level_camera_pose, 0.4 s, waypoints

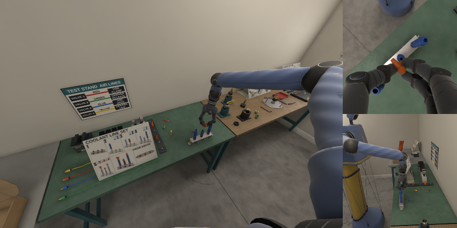R 271 693 667, -11 98 -17, -93 -4 38, 7, tips 0 -16 176, 15 13 178, -15 14 178. Camera 1761, 0 66 75, 100 0 0
R568673417489598483407496538007t500500500i500500500m500500500

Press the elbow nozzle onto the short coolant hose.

R566680414489598483407496538000t500507497i500495498m500493497
